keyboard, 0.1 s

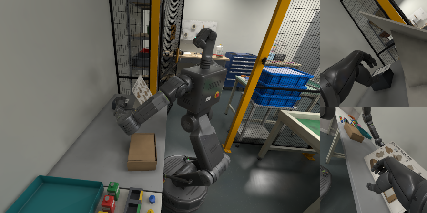R 118 594 1270, -25 93 -27, -63 -37 -68, 40, tips 15 19 125, 21 74 125, 4 74 125, -12 75 122, -28 77 109. L -283 600 1088, -12 61 78, 12 79 -60, 29, tips 15 -24 124, 24 -69 125, 6 -69 125, -10 -40 66, -21 -39 60. Base. Camera 1523, 3 49 87, 100 -5 0

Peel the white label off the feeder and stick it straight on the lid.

L> f6 w7 i3 e1 j1
